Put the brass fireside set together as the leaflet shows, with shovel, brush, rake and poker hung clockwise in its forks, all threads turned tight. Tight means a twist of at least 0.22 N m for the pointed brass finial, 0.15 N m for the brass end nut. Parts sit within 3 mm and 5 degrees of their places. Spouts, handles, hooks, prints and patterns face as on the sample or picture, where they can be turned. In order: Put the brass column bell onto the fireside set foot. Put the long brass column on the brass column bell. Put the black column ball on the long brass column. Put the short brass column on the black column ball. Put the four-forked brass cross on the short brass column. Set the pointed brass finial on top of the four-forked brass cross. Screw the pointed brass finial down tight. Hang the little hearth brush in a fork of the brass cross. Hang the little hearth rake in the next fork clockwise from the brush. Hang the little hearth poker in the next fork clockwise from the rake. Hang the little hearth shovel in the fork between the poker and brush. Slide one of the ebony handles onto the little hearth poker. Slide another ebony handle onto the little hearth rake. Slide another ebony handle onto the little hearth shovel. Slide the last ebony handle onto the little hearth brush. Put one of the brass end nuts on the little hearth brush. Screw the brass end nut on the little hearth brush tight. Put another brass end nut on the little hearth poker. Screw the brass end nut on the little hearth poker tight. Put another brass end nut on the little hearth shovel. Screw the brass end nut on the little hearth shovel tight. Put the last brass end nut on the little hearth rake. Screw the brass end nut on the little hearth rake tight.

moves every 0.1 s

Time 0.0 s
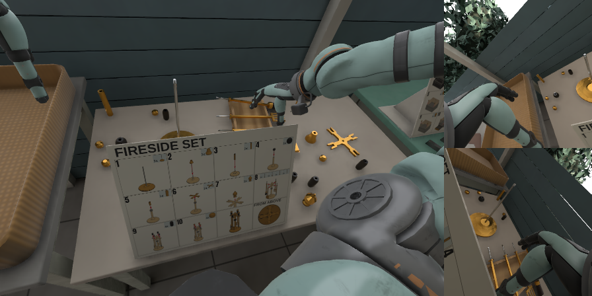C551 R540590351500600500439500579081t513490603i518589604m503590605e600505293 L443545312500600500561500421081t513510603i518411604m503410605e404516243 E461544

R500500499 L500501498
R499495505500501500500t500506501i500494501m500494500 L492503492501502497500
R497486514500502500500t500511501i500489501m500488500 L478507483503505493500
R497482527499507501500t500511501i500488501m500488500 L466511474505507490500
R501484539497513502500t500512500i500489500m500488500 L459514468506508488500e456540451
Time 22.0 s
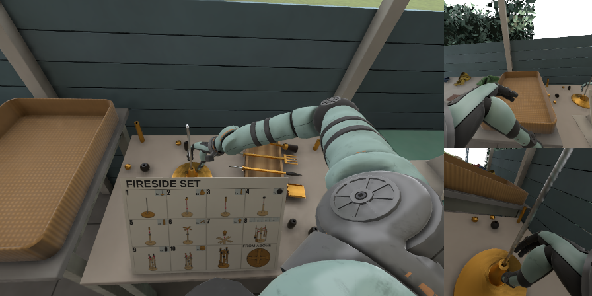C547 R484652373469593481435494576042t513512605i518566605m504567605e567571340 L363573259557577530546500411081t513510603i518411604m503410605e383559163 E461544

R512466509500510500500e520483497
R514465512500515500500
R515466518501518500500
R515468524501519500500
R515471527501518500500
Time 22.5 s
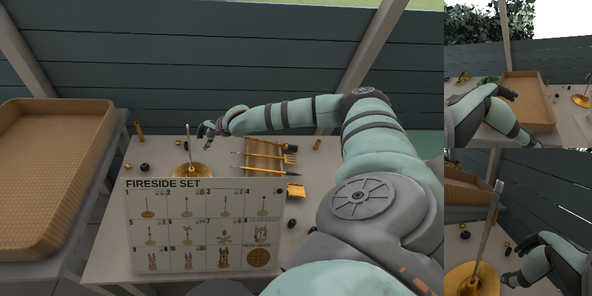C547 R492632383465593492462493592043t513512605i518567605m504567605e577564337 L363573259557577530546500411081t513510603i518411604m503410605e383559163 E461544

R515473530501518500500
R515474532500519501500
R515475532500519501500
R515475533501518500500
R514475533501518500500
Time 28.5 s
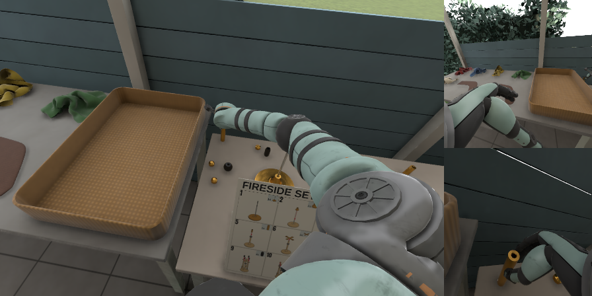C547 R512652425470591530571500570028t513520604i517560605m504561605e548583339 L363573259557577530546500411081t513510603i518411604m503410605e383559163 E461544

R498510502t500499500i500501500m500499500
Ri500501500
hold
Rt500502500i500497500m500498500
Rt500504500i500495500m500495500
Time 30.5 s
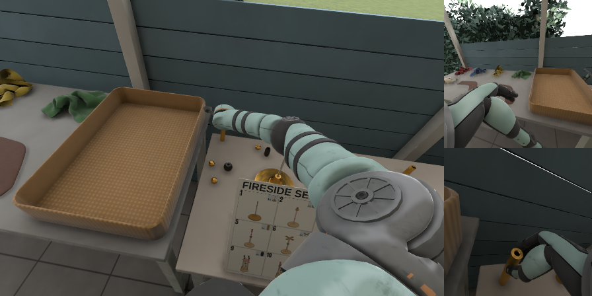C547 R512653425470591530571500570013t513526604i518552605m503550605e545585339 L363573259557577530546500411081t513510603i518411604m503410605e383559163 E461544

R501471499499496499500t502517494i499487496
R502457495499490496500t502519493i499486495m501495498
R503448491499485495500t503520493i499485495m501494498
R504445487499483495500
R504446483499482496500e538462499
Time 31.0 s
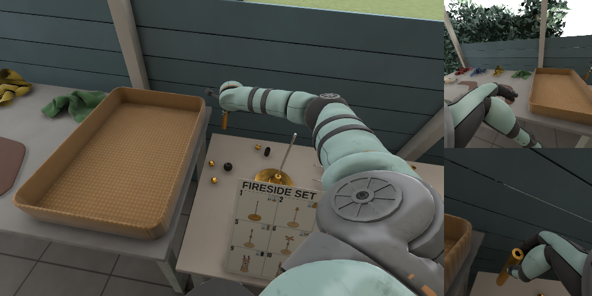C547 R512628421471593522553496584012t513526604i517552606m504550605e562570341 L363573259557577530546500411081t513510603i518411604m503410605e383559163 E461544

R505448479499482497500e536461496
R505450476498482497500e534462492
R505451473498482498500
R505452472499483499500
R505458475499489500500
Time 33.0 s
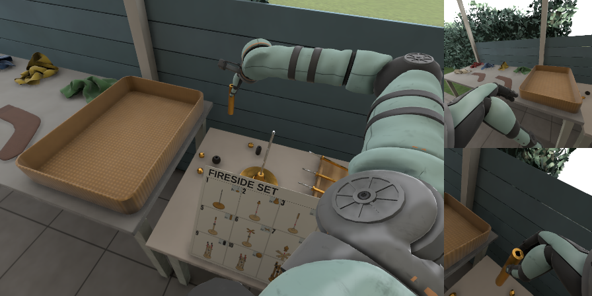C547 R515595404470595510523497597012t513526604i517552606m504550605e582545334 L363573259557577530546500411081t513510603i518411604m503410605e379560166 E461544

B468474524
Rt501519493i500485494m500495497 B477482517
B488491509
hold
hold
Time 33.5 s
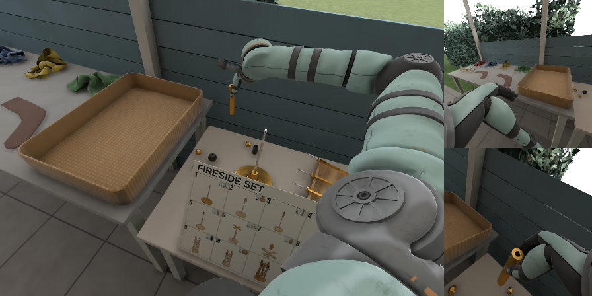C547 R515595404470595510523497597012t512526604i517552606m504550605e584545334 L363573259557577530547500411081t513510603i518411604m503410605e382559163 E461544

hold
hold
hold
hold
hold
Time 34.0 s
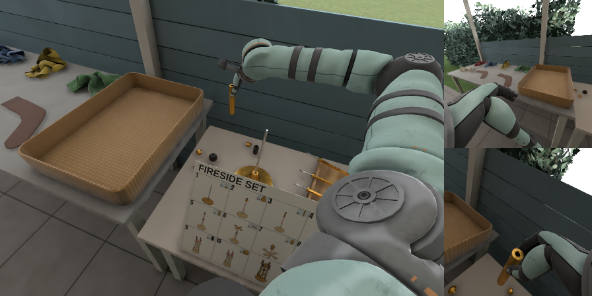C547 R515595404470595510523497597012t512526604i517551606m504550605e584545334 L363573259557577530546500411081t513510603i518411604m503410605e382559163 E461544

Rt504519493
hold
hold
R505493492500497500500
R511483483499493501500
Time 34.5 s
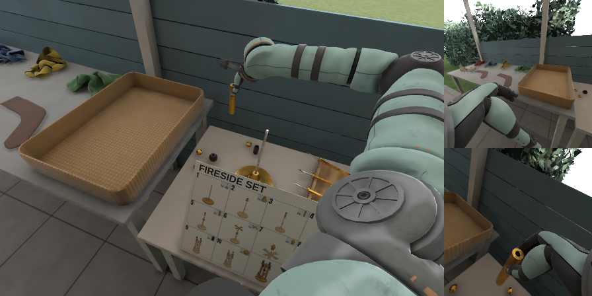C547 R517593401469595509520497598012t513526604i517552606m504550605e586544333 L363573259557577530546500411081t513510603i518411604m503410605e383559163 E461544

R517476474498489501500
R522473467498486502500
R526474464498484503500
R528477462498483503500
R530483461498483504500
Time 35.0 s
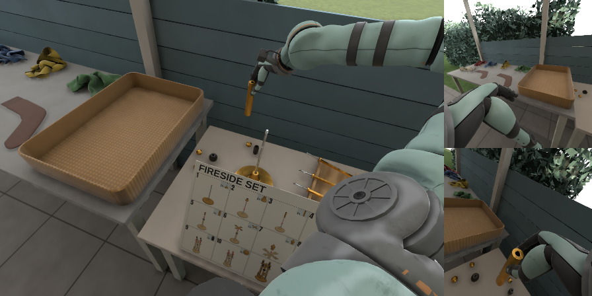C547 R529581383464593497492500600012t513526604i517552606m504550605e598524314 L363573259557577530546500411081t513510603i518411604m503410605e382559163 E461544

R532489461498483504500e515469452
R530495466499485505500
R526501473500488505500
R518505482500492503500
R508507492499496502500
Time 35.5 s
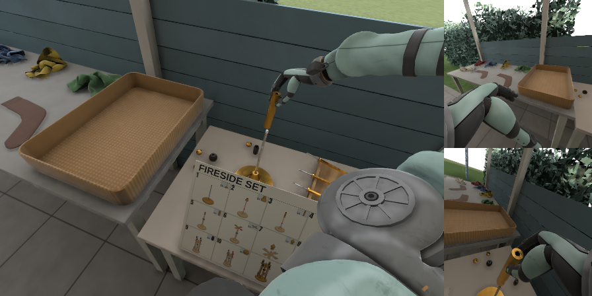C547 R541580368459591489471499596012t513526604i517552606m504550605e605516295 L363573259557577530546500411081t513510603i518411604m503410605e382559163 E461544

R502506498
Ri499485494m500496499
hold
hold
R500501499500500499500
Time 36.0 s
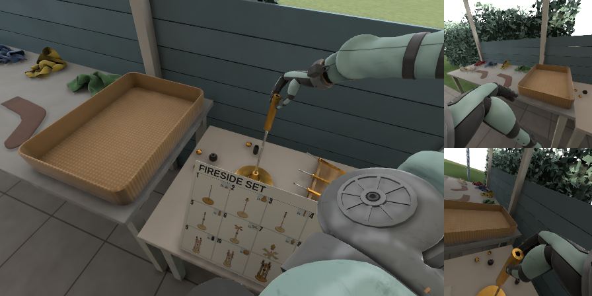C547 R541581368459590488471500596012t513526604i516552606m503550605e606517295 L363573259557577530546500411081t513510603i518411604m503410605e382559163 E461544

R500503499502500498500
R500504499504500497500
R500504498504500497500
R500504498
R500505499501500499500
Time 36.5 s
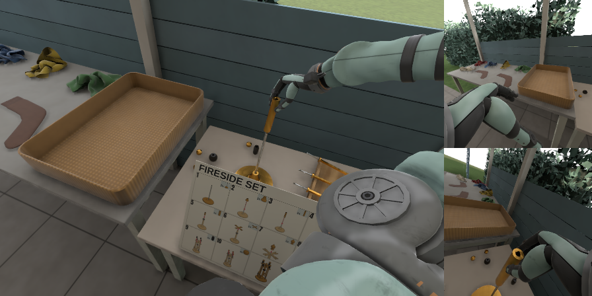C547 R541583368463593492471497596012t513526604i516552606m503550605e604515295 L363573259557577530546500411081t513510603i518411604m503410605e383559163 E461544

R500505500
R501506499
R501507499
R501500500t500519493i500484493
hold
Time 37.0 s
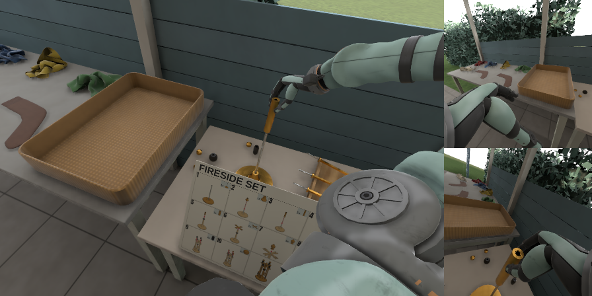C547 R541583368464593492471496595012t513526604i516552605m503550605e604515296 L363573259557577530546500411081t513510603i518411604m503410605e383559163 E461544

hold
hold
hold
hold
R500496499
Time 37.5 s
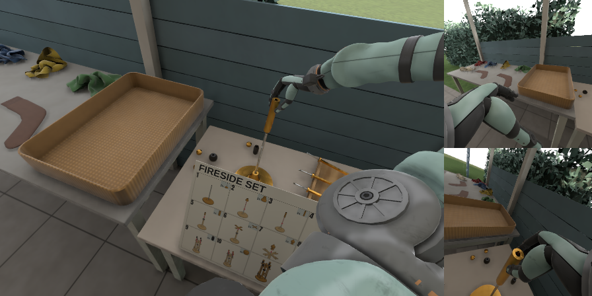C547 R541583368464593492471497595012t512526604i516552605m503550605e604515295 L363573259557577530546500411081t513510603i518411604m503410605e382559163 E461544

R500492499
R500494499
R501498499
hold
hold
hold
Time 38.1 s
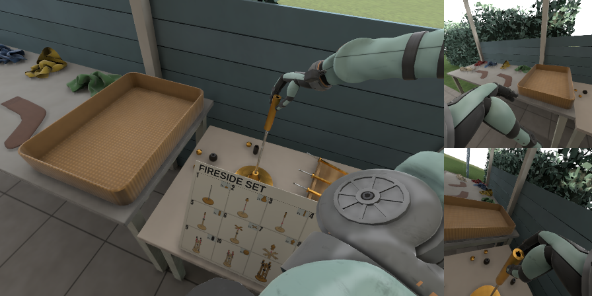C547 R541581368464593492471496595012t512526604i516552605m503550605e604514294 L363573259557577530546500411081t513510603i518411604m503410605e382559163 E461544

R500502499501500499500
R500503499501500498500
R500504500501499498500
R500505500501500498500
R500505499
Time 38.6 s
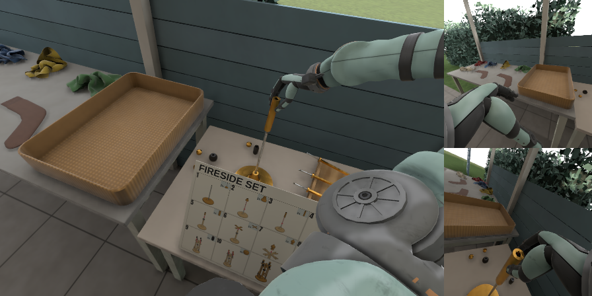C547 R541583368466594493470496595012t512526604i516552605m503550605e603513295 L363573259557577530546500411081t513510603i518411604m503410605e383559163 E461544

R500504499500500500500
R500504499
R500504499
R501503499
hold
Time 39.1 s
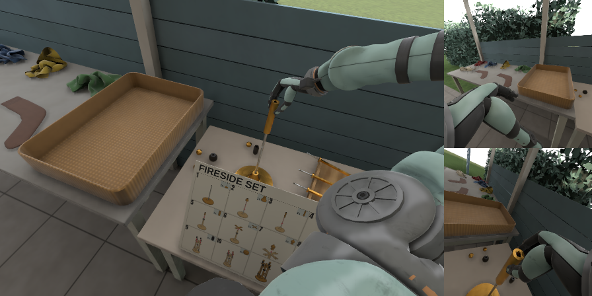C547 R541585368466594493470496595012t512526604i516552605m503550605e603514296 L363573259557577530546500411081t513510603i518411604m503410605e382559163 E461544

hold
R500515499
R500530500
R500538500
R501541499
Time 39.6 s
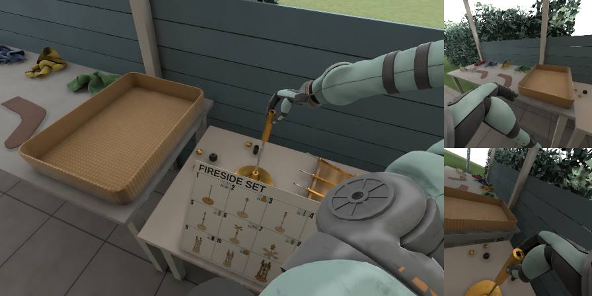C547 R541596368466594493470496595012t512526604i516552605m503550605e601515302 L363573259557577530546500411081t513510603i518411604m503410605e382559163 E461544

R501545499
R501548499
R500544499t501518494
R500538499
R500535499
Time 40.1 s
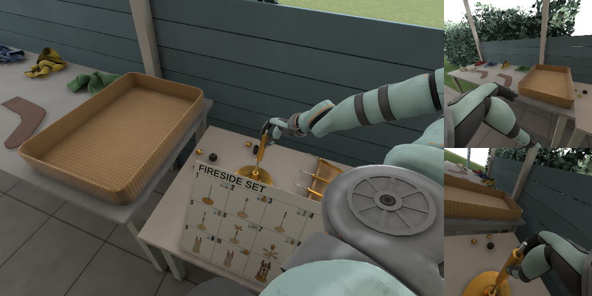C547 R541619368466594493470496595012t512526604i516552605m503550605e602530312 L363573259557577530546500411081t513510603i518411604m503410605e382559163 E461544

R501530499
R502525499
R502522499
R501520499e492508513
R500519499e497513508
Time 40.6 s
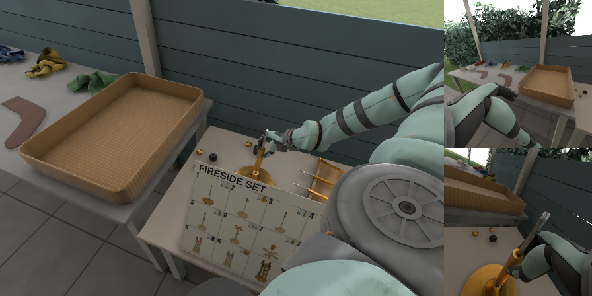C547 R541632368466594493470496595012t512526604i516552605m503550605e596534322 L363573259557577530546500411081t513510603i518411604m503410605e383559163 E461544

R501516499e499512505
R501511499t501513496i500489496m500497498e501509502
R501505499t500503499i500498499m500499499
R501501499500500500500t500499500i500501500m500501500
Rt500498500i500501500m500502500
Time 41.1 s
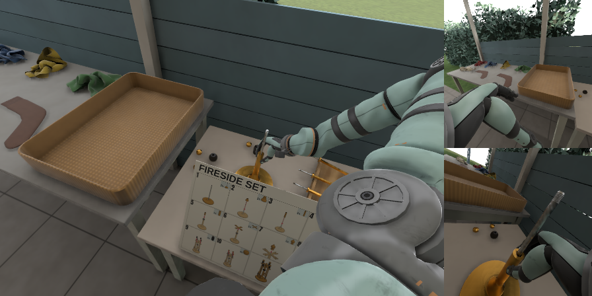C547 R541637368466594493470496595015t511525604i516553605m503551605e596538323 L363573259557577530546500411081t513510603i518411604m503410605e383559163 E461544

Rt500498500i500501500m500502500
Rt500498500i500502500m500503500
Rt500494500i500507500m500508500
Rt501495500i501507500
Ri501504500
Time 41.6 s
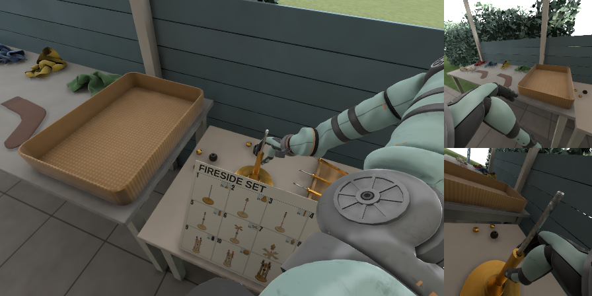C547 R541637368467594493470496595027t511519604i517560605m503558605e596538323 L363573259557577530546500411081t513510603i518411604m503410605e383559163 E461544

Rt501499500
hold
hold
R504490500
R508479501
R511472502
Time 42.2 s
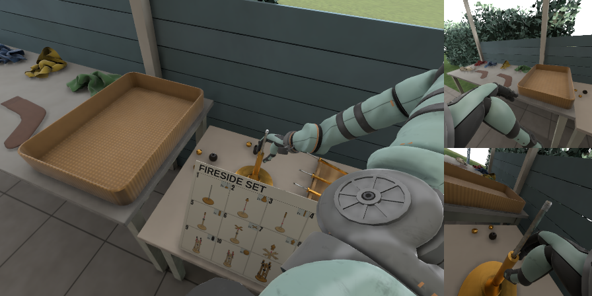C547 R543634368467594493470496595029t512518604i517561605m503560605e598535320 L363573259557577530546500411081t513510603i518411604m503410605e383559163 E461544

R511469503500499500500
R511464509496494501500
R510460517493489502500
R507458523493487503500
R503458526493486504500
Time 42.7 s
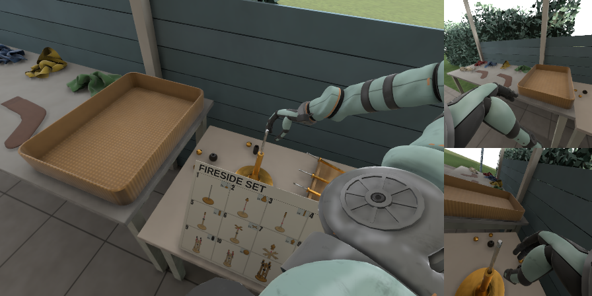C547 R548614374466593484460502592029t512518604i517561605m503560605e602528312 L363573259557577530546500411081t513510603i518411604m503410605e382559163 E461544

R499459527493486505500
R495459527493487506500
R491459526493487508500
R489459525494488509500
R488459524495488510500
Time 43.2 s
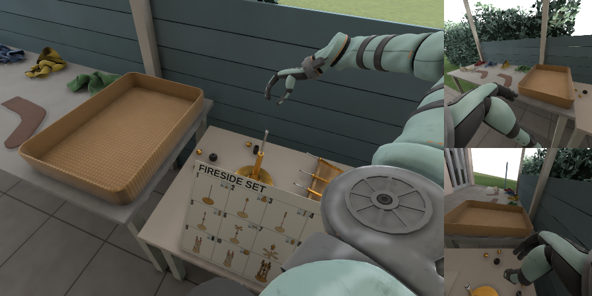C547 R546591388463585463437506578029t512518604i517561605m503560605e595532322 L363573259557577530546500411081t513510603i518411604m503410605e382559163 E461544

R488461522495489511500
R491468518496492509500
R494477513498495506500
R497488506
hold
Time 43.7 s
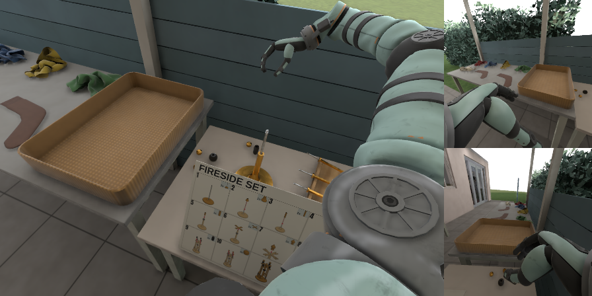C547 R541572398457577452426500567029t512518604i517561605m503560605e583536333 L363573259557577530546500411081t513510603i518411604m503410605e383559163 E461544

hold
hold
hold
hold
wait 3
B500500498
